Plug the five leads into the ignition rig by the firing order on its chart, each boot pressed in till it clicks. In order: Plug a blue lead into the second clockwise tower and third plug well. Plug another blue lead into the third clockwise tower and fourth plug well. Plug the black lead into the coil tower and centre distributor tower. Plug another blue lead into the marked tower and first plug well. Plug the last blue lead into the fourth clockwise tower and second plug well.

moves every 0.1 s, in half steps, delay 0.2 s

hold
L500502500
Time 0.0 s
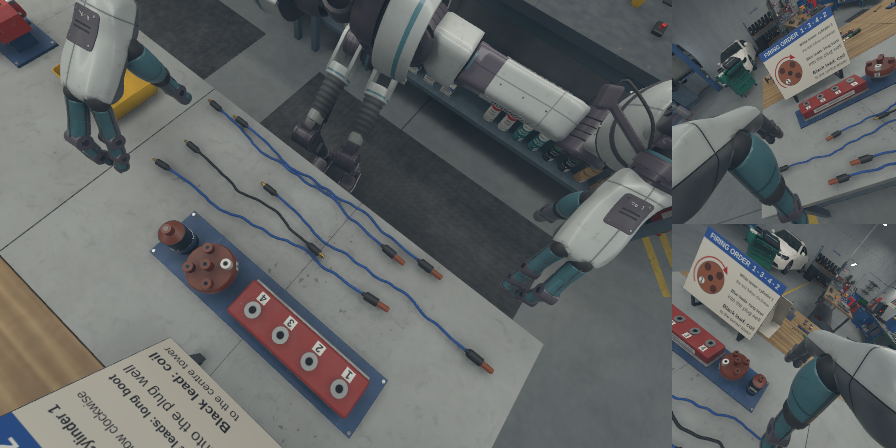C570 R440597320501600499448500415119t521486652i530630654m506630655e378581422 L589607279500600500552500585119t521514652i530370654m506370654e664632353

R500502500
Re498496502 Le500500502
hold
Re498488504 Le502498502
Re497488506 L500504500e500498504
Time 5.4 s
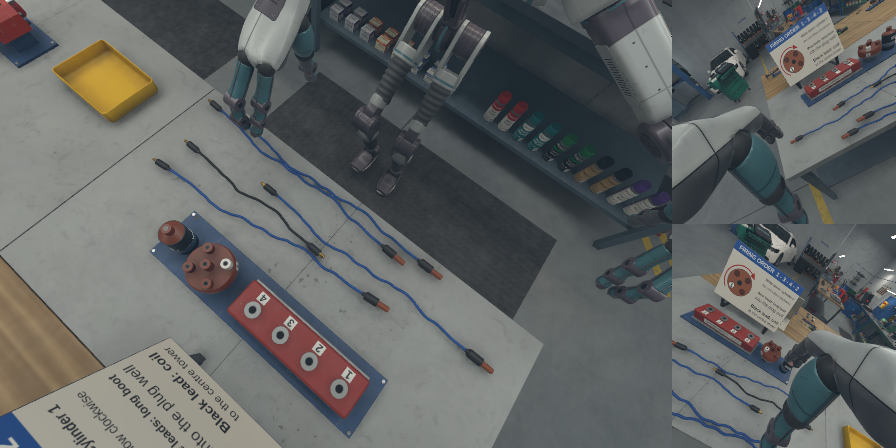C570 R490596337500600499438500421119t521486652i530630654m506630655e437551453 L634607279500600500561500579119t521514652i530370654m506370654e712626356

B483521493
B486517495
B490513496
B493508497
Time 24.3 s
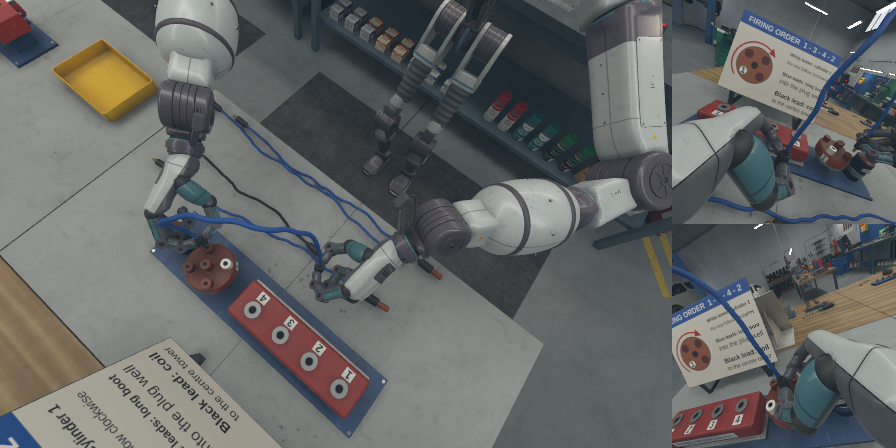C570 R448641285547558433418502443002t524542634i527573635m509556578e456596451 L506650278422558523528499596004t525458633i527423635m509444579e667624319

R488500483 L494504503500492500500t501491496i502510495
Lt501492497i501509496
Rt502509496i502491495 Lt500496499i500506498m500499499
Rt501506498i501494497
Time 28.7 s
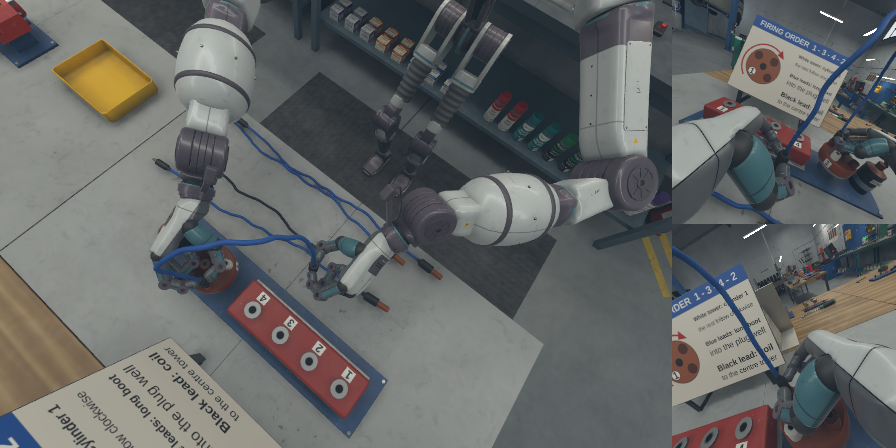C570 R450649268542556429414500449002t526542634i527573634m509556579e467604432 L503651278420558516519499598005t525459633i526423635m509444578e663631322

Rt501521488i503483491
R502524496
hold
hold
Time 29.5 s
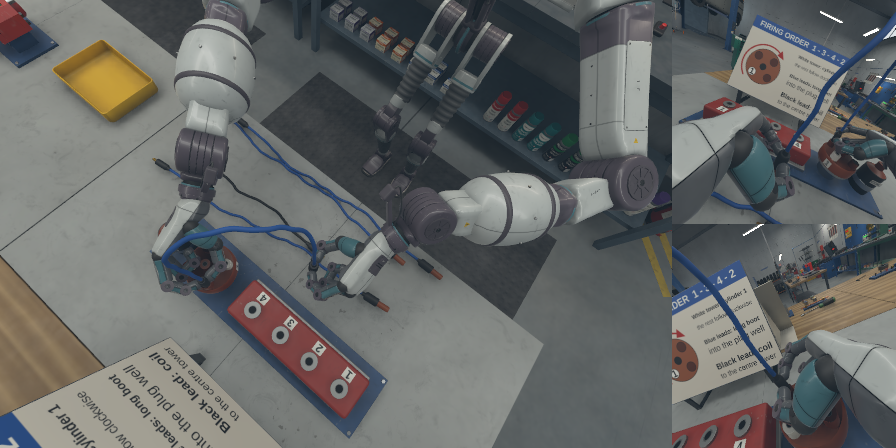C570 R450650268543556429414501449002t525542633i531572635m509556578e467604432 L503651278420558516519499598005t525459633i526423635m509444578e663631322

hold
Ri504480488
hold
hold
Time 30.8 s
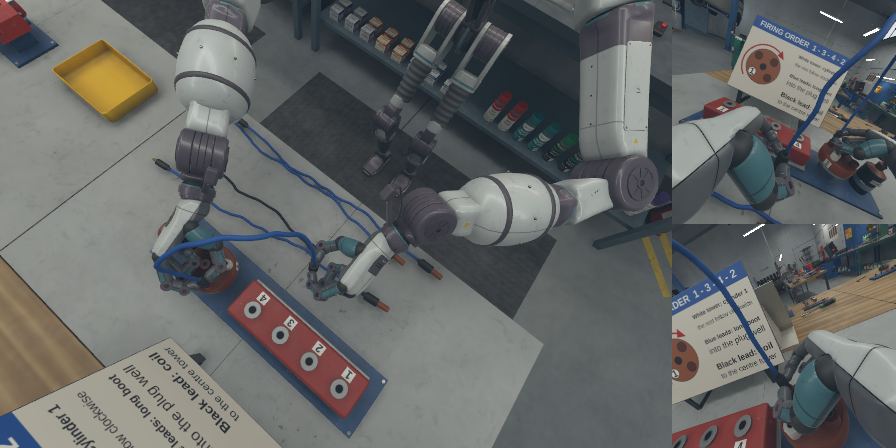C570 R450650268543556429414501449002t525542633i528573636m509556578e467604432 L503651278420558516519499598005t525459633i526423635m509444578e663631322

Rt501499500m500501500
R502500500t501499500i500502500m500500499
R497496506t501497500i500503500m500499500 L500500496
R490486519t500494501i499507500m500498504e484488518 L499498486
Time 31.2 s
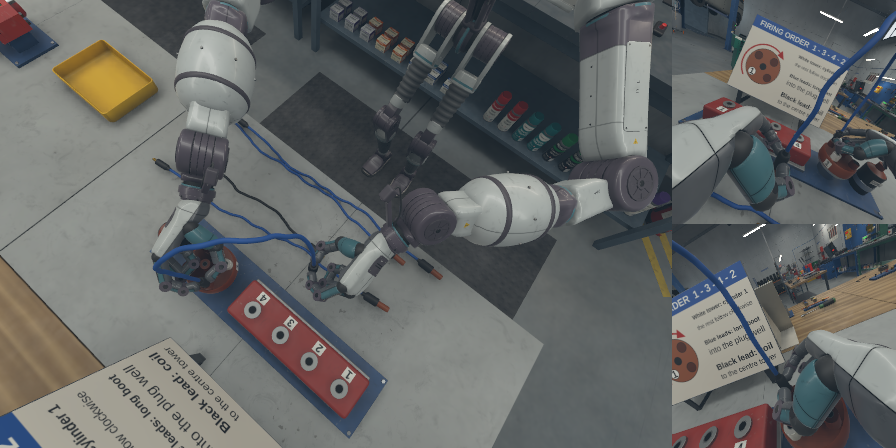C570 R450650268542556429414501449006t526540633i529575636m509557578e467604432 L503651278420558516519499598005t525459633i526423635m509444578e663631322

R484478535t499498500i499503499m500499507e474482536 L496496476500502498500
R489474553t498497500i498503500m500500507 L496492461
R503482569t498498500i498502500m500500507 L495490449500502498500t500494497i501506498m500501501e486470484
R526494581t499498500m500500507 L496492443500502498500t501495497i501505498
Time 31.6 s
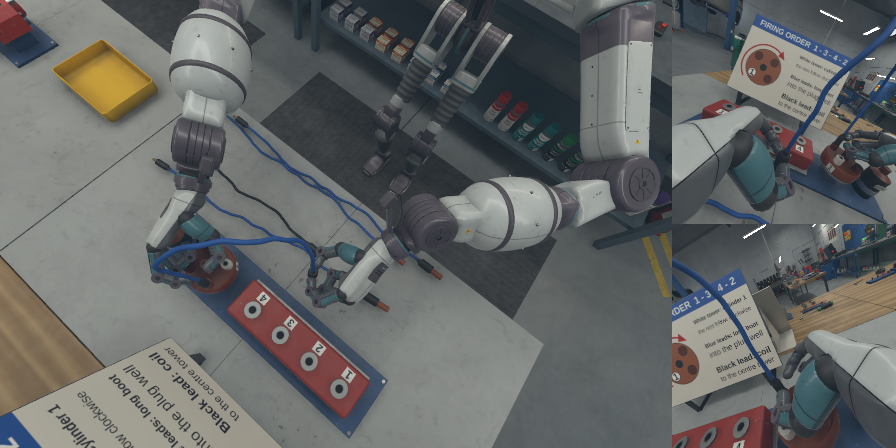C570 R448646275542556429414500449011t525536633i528579635m509556584e462602440 L503650273420558517519499598005t525459633i526423635m509444578e661629321

R547504589502496498500m500499506e462522595 L494486439500502498500t501494498i501506498
R557506592m500499504e468522595 L494488439500502498500t501495498i501505498
R559508592502496500500e475522592 L496486439498504498500t500495498i501506498
R555518588m500500501e483524585 L496490441i501505498
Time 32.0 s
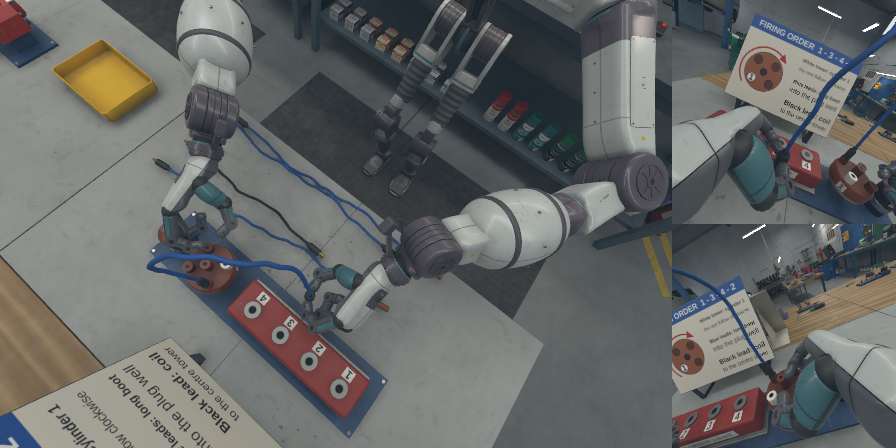C570 R454645290542557429414500449013t524535633i526581636m509555591e456606454 L501648262421559518521498598004t525458633i526423635m509444579e658624318

R546530581502496500500e488522575 L496488441500502498500t500494498i501507498
R527552567502494500500e494524562 L496490441500502498500t501495498i501506497
R511570551502494500500e499528546 L496492445t501494498i501507497
R501564532e501524530 L496494459498500498500t501492497i501508496
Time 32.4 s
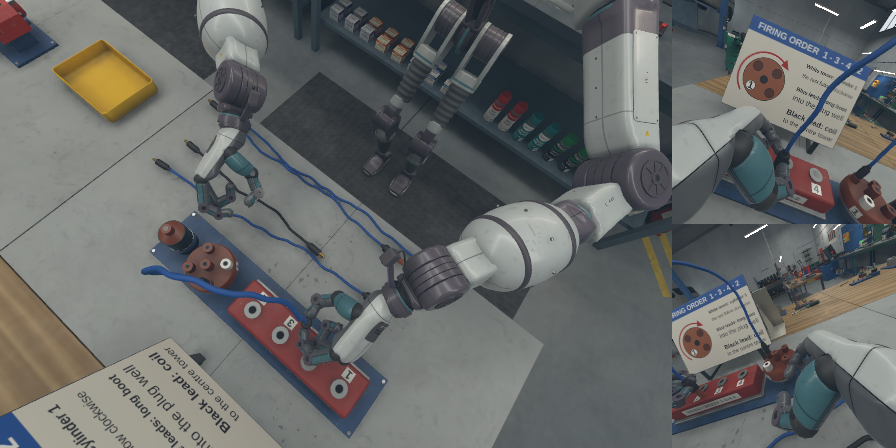C570 R465651310542558431415500448013t524534633i526581636m509555592e452613475 L500645248423560521524498597004t524458633i526423635m509445579e651617315

R498542520502496500500 L497494474t501495498i501505498
R501522510 L499500488
L500498496500500500500
R500502500500500500500
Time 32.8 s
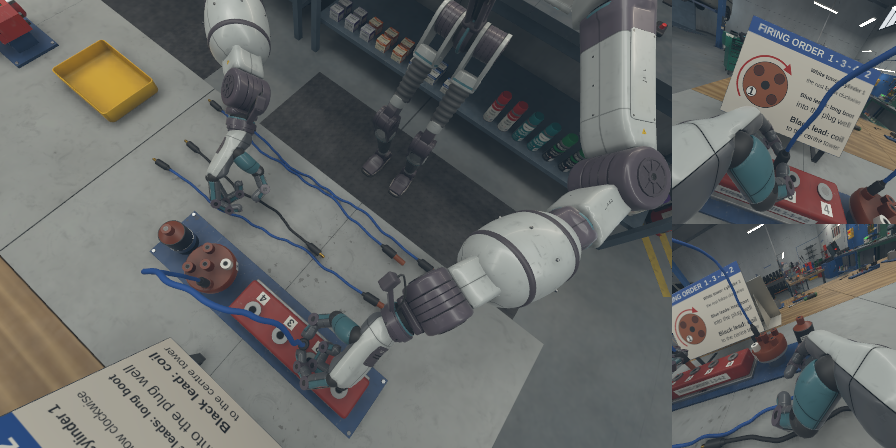C570 R465661315544559432416500446013t524534633i526581636m509555592e452616480 L500644242423561521525498597004t525458633i526423635m509444579e647615314

R500500500
hold
hold
hold
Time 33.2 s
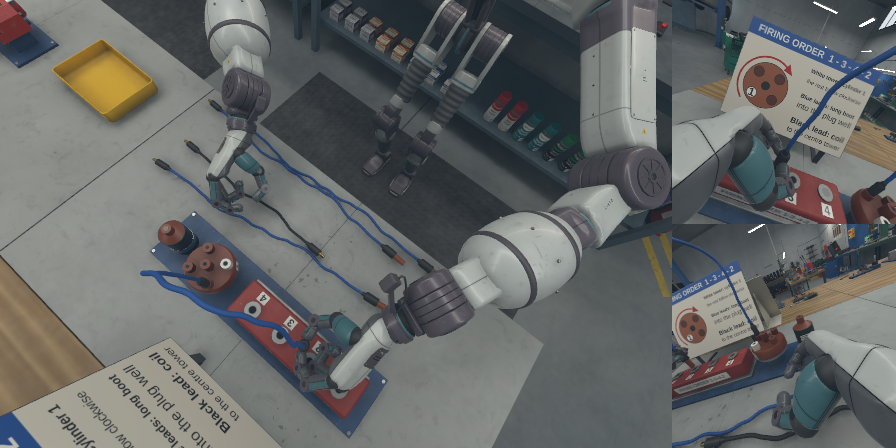C570 R465661315544559432416500446013t524534633i526581636m509555592e452616480 L500644242423561521525498597004t525458633i526423635m509444579e647615314

hold
L494502503
L485502505
L471504509
L463504512
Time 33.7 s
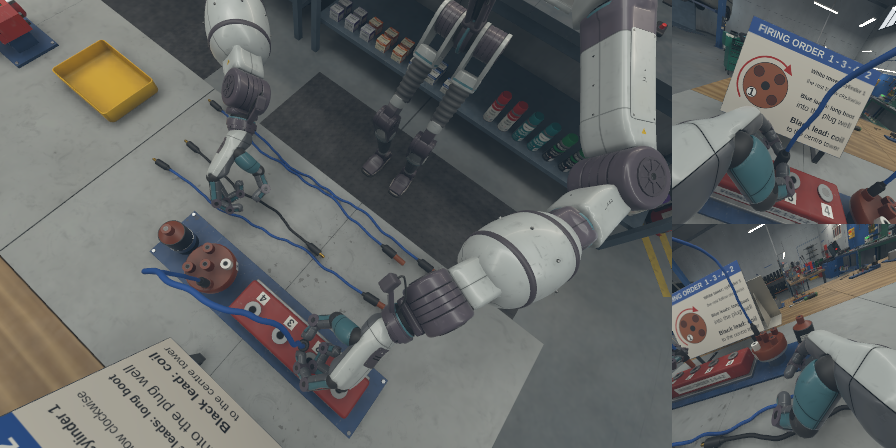C570 R465661315544559432416500446013t524534633i526581636m509555592e452616480 L499644242423561521525498597004t525458633i526423635m509444579e647615314

L456506516
L461506512
L471508509
L483512506
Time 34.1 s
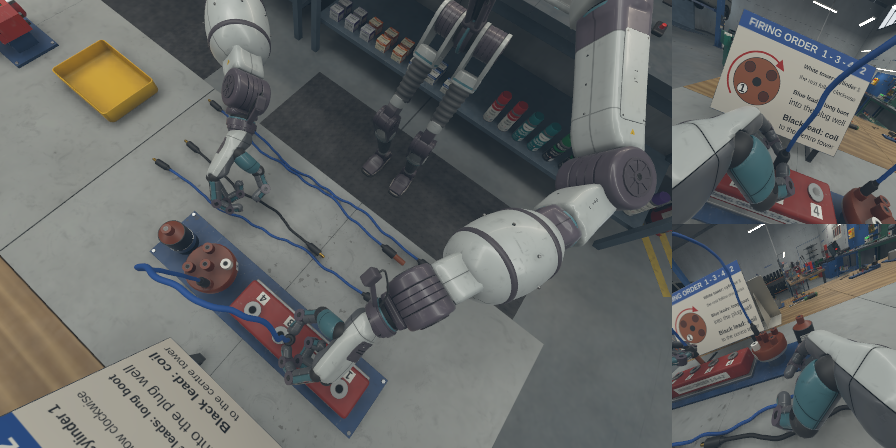C570 R465661315544559432416500446013t524534633i526581636m509555592e452616480 L492645244423561521525498597004t525458633i526423635m509444579e640616315

R500500500 L494514501
L498516500e498502502
L500516500e500500502
L500514500e500504502
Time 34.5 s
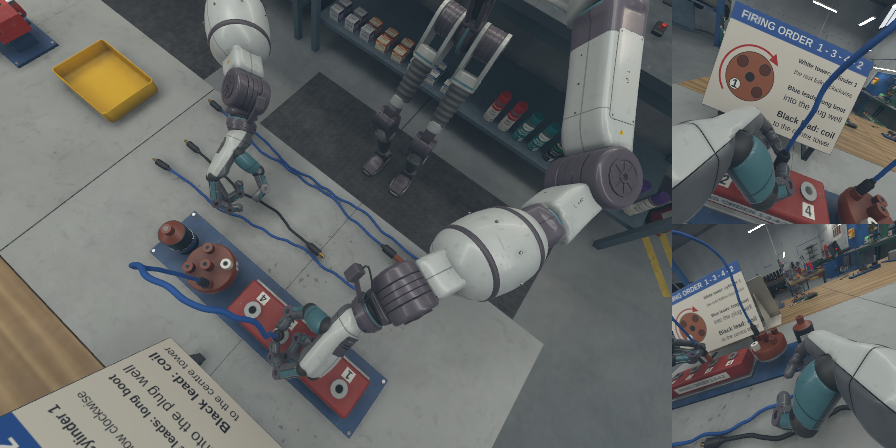C570 R465661315544559432416500446013t524534633i526581636m509555592e452616480 L488648246423561521525498597004t525458633i526423635m509444579e637618316

L500510500e500504502
L500508502
hold
hold
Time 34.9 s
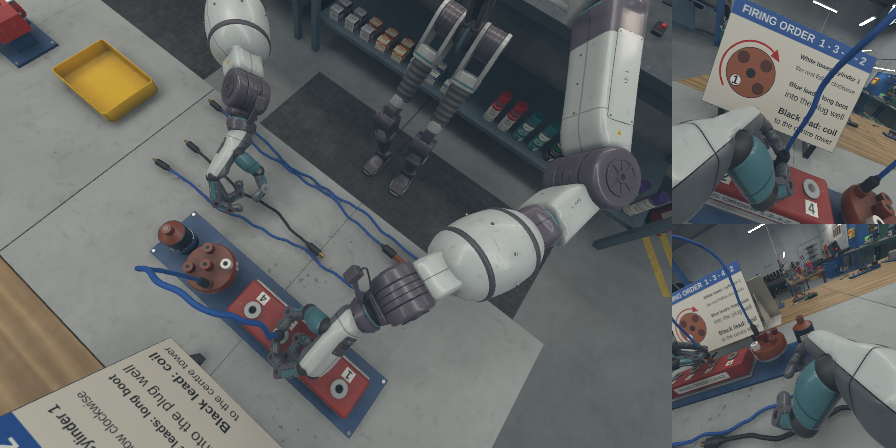C570 R465661315544559432416500446013t524534633i526581636m509555592e452616480 L488651246423561521525498597004t525458633i527423635m509444579e636618316

hold
L500508500i501507497
L500514500t500493497i501508496
L500522500t500492497i501509496
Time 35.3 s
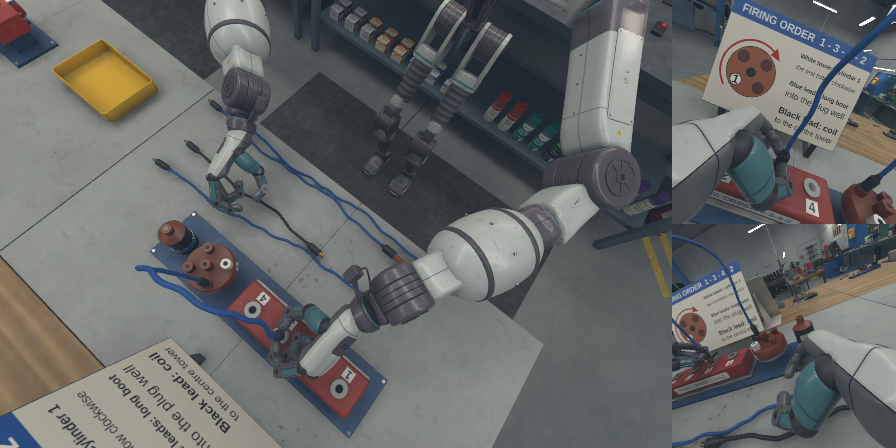C570 R465661315544559432416500446013t524534633i526581636m509555592e452616480 L488651246423561521525498597004t525458633i527423635m509444579e636618316

L500528500t501490496i502510495
L498530500500500500500t501488495i502512494
L500522500t501486494i503514493
L500516500t501484493i503516492
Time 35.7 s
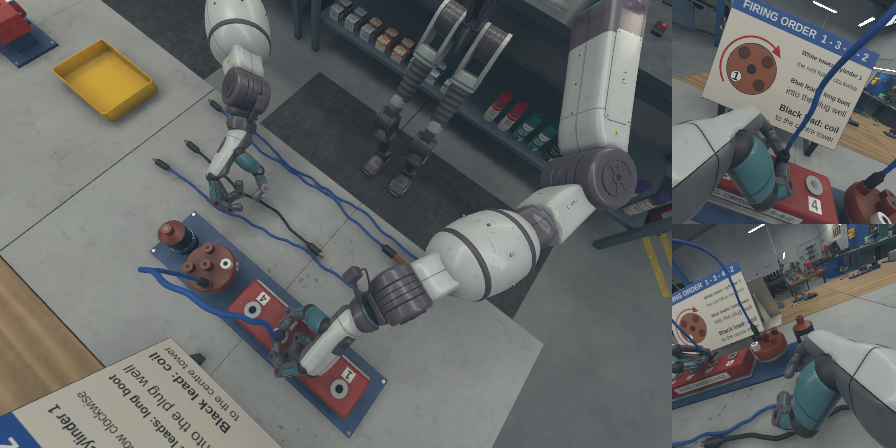C570 R465661315544559432416500446013t524534633i526581636m509555592e452616480 L488654246423560521525498597004t525458632i526423635m509444579e636620317

L500516500t501483492i503517491
L498518500t501482491i503518490
L498520500
L500522500
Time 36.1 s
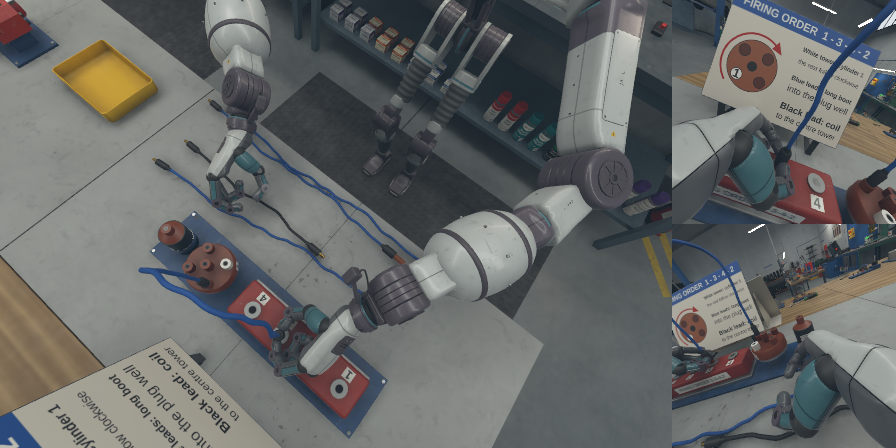C570 R465661315544559432416500446013t524534633i526581636m509555592e452616480 L488655246423560521525499597004t525458632i526423635m509444579e635621317

L500524500
L498526500
L498528500
L498522500
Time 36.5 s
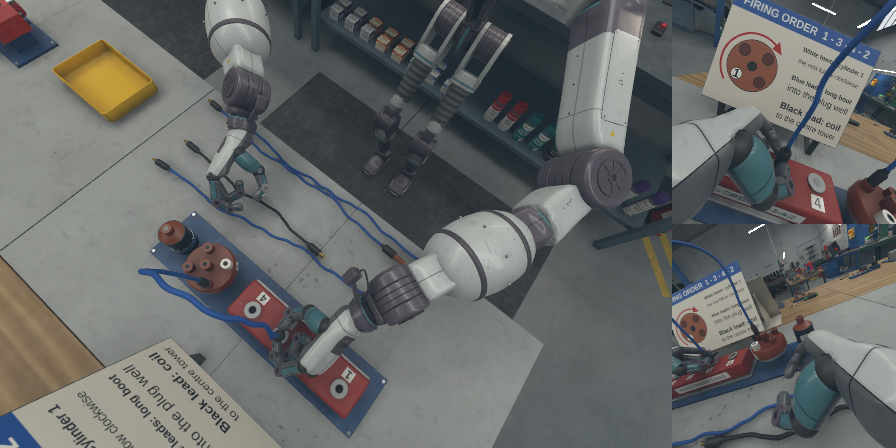C570 R465661315544559432416500446013t524534633i526581636m509555592e452616480 L488656246423560520525499597004t525458632i526423634m509444579e635621317

L498518502
L498516502
hold
hold
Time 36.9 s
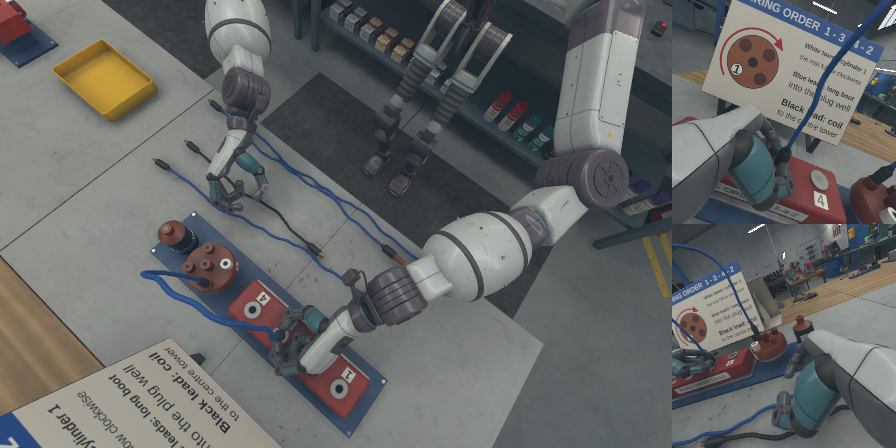C570 R465660315544559432416500446013t524534633i526581636m509555592e452616480 L488658246423560520525499597004t525458632i526423634m509444579e635622318

R494502501500500504500 L498512500
R487500505501502510500 L498508500t501486494i503514493
R479500510502502520500 L498504502t500495498i501505498
R473500513501502528500 L498502502t500501500i500499500
R468500517501504532500 L498500502
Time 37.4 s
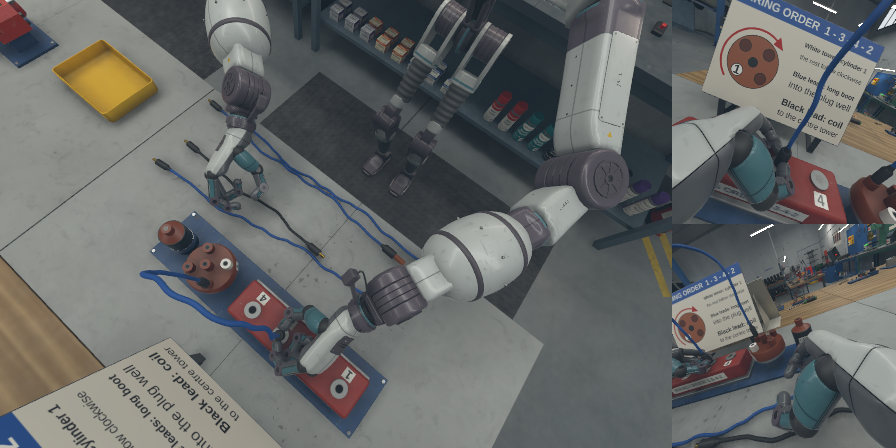C570 R462660316539562432416494446013t524534633i526581636m509555592e452617481 L488658246423560520525498597004t526458633i527423635m509444579e635622318

R468498519501504532500 Lt500501500
R468498519501504534500 L500500500t500501500i500499500
R466500519503504534500e499502514 L506496499t500503500i499497500
R468502519503504534500e499500514 L519486494t500504501i499496500e521488494
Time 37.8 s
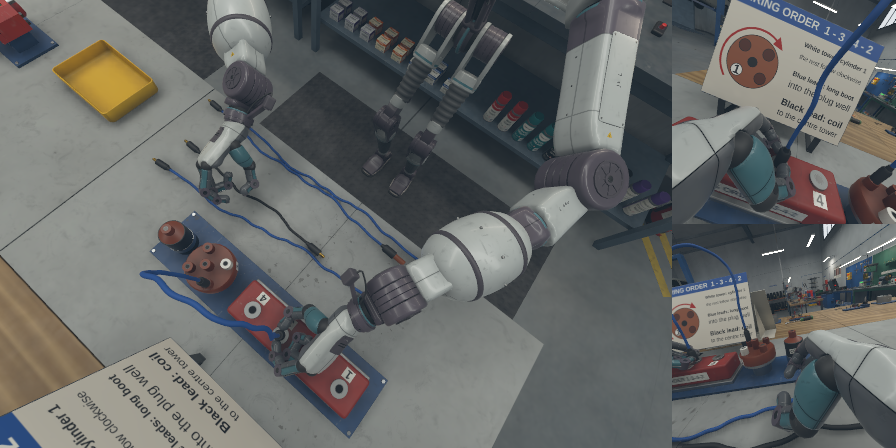C570 R455660320520570432418474448013t524534633i526581636m509555592e453619485 L487658246423560521525498597007t525460633i526421635m509444579e635622317

R468498519501504534500 L533476491t500501500i499499500e533480491
R470502519503504534500 L547470495497500494500t500504500i500498500m500501504
R470500519503504534500 L550472503495502487500m500501508
R468502519501504534500 L549478511492504481500t499504500m500502509
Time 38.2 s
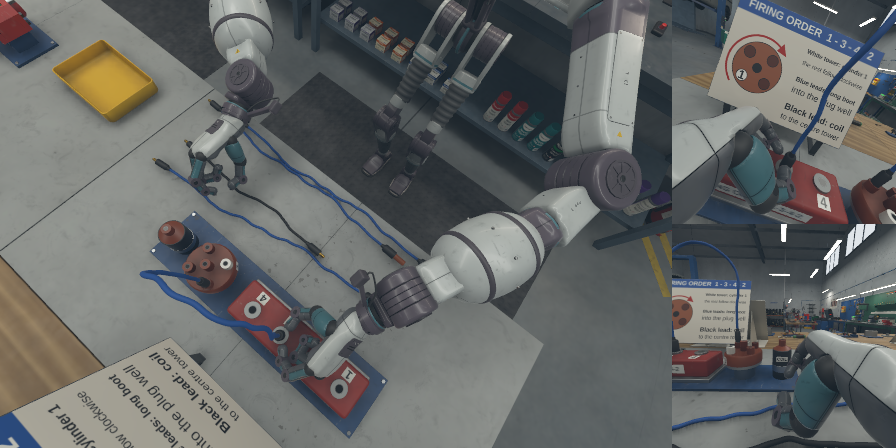C570 R448660324503574433425457450013t524534633i526582636m509555592e452619487 L492655245423561520524498597011t525463633i526418635m509445579e639620316

R466504519501502534500 L546488523489506473500m500500508
R466502519501504534500 L543494531487508467500m500500506
R466500519503504532500e501504510 L541496532486508464500m500499504
R466504519507504529500e497496508 L541496530486506464500
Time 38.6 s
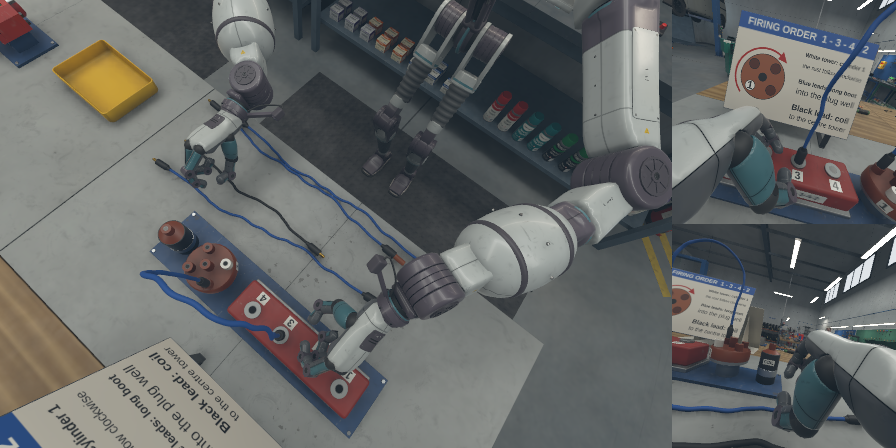C570 R439660328480572434439438451013t524534633i526582636m509555592e453622491 L504651249437576517528502596015t524467633i526417635m509446590e650613314

R466502517513502525500e492482503 L543498531485506466500m500500501
R468504515522502516500e488466497 L543496531487508467500e517464492
R467500513529504511500e485452490 L541498532488508465500e513462493
R467500513533504507500e486444484 L541496532486506464500
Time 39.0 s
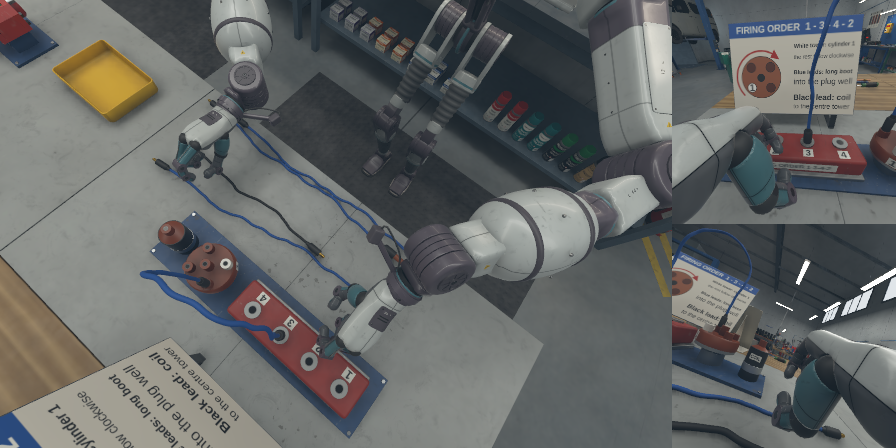C570 R432661332466572440449432447013t524534633i526582636m509555592e452620492 L513651254455588511532505595015t524467633i526417635m509446592e654609313

R467504513536504506500e486446480 L541504532486506462500
R465500512534504503500e488446477 L536502526486508464500
R467502513536504504500 L530508519488508465500
R467500513536504506500 L523516512488506465500
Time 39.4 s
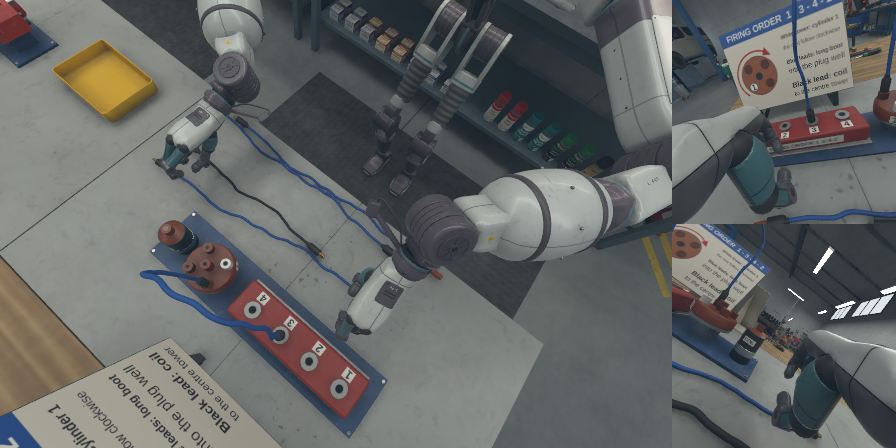C570 R425661335460582459451443434013t524534633i526582636m509555592e450610489 L523651261478598502538506592015t524467633i526417635m509446593e657602312

R467502511536504506500 L519522508486506464500
R467504511536504506500 L518524506486506464500
R467502511536504506500 L516522504486506464500
R467502513536504504500e500460462 L516522504486506464500
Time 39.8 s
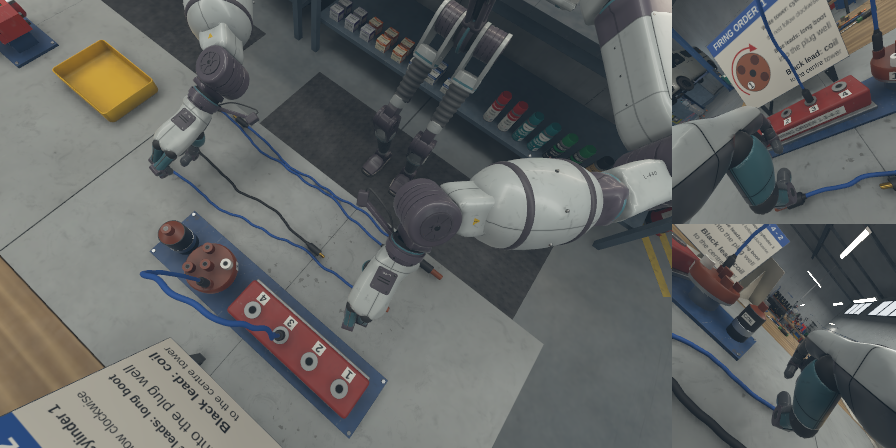C570 R416663340456588485451462422013t524534633i526582636m509555592e448599482 L530655263506599491544506589015t524467633i526417635m509446593e653598311

R465502512534504503500e502462458 L518522504486506464500e464488496
R467502511534504505500 L518524504484506464500e466488499
R469504511534504505500 L518522506483506466500e466492499
R467504511534502505500 L516524506485506466500e468496501
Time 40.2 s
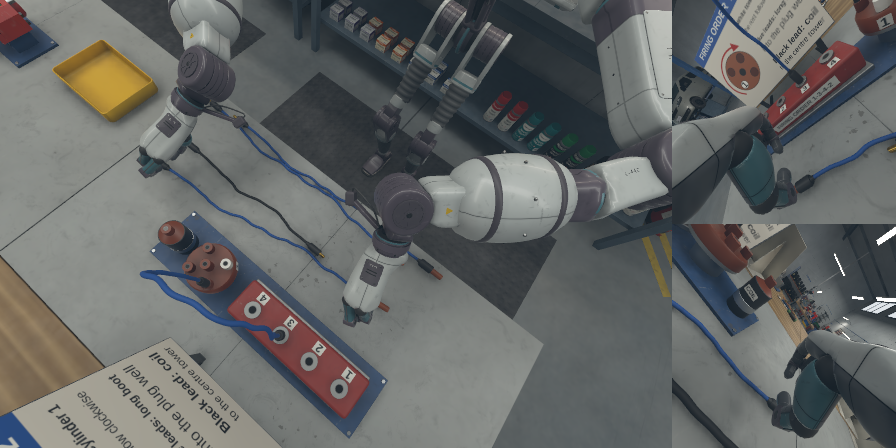C570 R410664343453588505450478416013t524534633i526582636m509555592e448593476 L534660263527595481549504587015t524467633i526417635m509446593e648597310

R469504511532502505500 L516524504487504469500e470500501
R477500506524502504500 L510516503490504477500e476498502
R487504505516502504500 L510514503493502485500
R494498501
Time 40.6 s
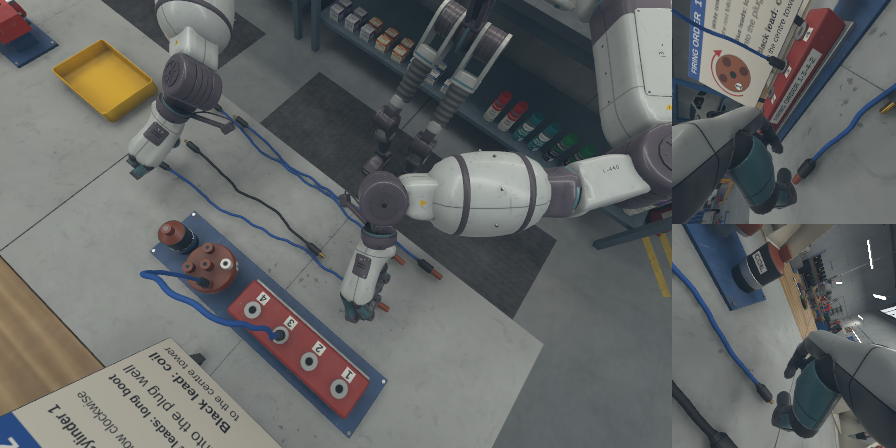C570 R403664346450583526449496414013t524534633i526582636m509555592e450588467 L538664263546584470553501585015t524467633i526417635m509446593e641596310

R500500502502502500500
R500500502 L500500502500500498500
hold
L498500500
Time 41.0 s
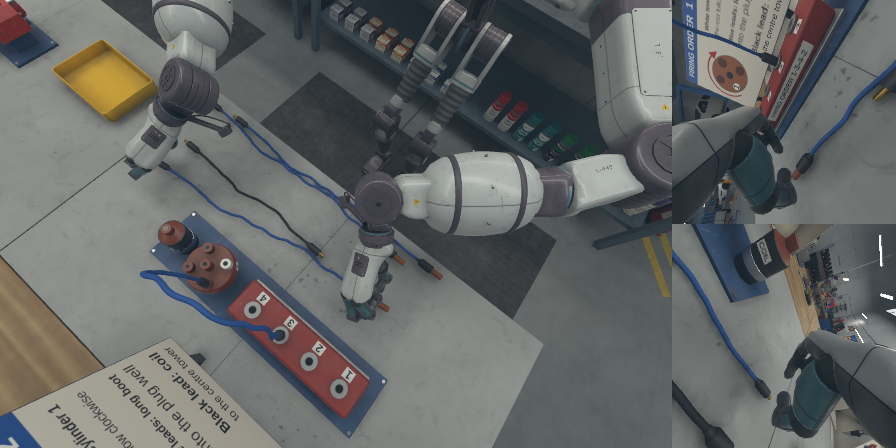C570 R402664347450581530448500415013t524534633i526582636m509555592e451588463 L539665264550581468554500584015t524467633i526417635m509446593e639596311

hold
hold
R502508502 L502508500
R502516502 L502518500
